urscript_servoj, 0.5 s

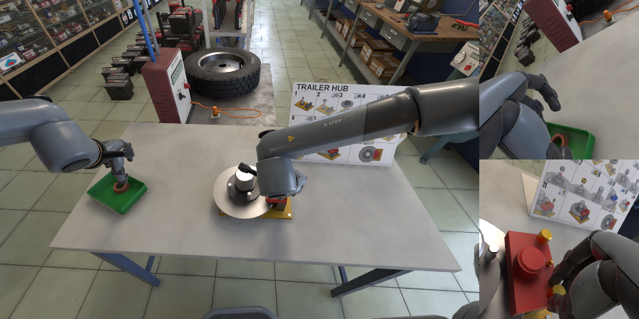R joints 94 57 -104 121 -120 85 -46, 439 -144 964, -1 0 -100, 71 -70 -1, 9, tips 14 33 123, 25 58 124, 6 59 125, -13 40 60. L joints 111 101 -122 124 -119 50 -109, 490 304 1037, 1 0 -100, -97 -26 -1, 29, tips 18 -16 108, 27 -78 109, 6 -44 75, -13 -40 66. Torso joints 727. Head -2 49. Camera 128 -2 1479, 66 -3 -75, -4 -100 0
servoj([1.6398, 0.9927, -1.8168, 2.1142, -2.0868, 1.4911, -0.8069]) # right
rq_move(230) # right
set_thumb([0.014, 0.033, 0.123]) # right
set_index([0.025, 0.058, 0.124]) # right
set_middle([0.006, 0.059, 0.125]) # right
set_ring([-0.013, 0.040, 0.060]) # right
servoj([1.9316, 1.7693, -2.1323, 2.1640, -2.0781, 0.8650, -1.9006]) # left
rq_move(178) # left
set_thumb([0.018, -0.016, 0.108]) # left
set_index([0.027, -0.078, 0.109]) # left
set_middle([0.006, -0.044, 0.075]) # left
set_ring([-0.013, -0.040, 0.066]) # left
set_torso([0.727])
set_head([-0.0375, 0.8509])

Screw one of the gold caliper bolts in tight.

servoj([1.5443, 0.8633, -1.7197, 1.8528, -1.8018, 1.7147, -0.4101]) # right
rq_move(255) # right
set_thumb([0.027, 0.084, 0.088]) # right
set_index([0.023, 0.031, 0.110]) # right
set_middle([0.006, 0.031, 0.106]) # right
set_ring([-0.013, 0.041, 0.057]) # right
servoj([1.9322, 1.7686, -2.1317, 2.1656, -2.0789, 0.8670, -1.8986]) # left
set_thumb([0.018, -0.015, 0.108]) # left
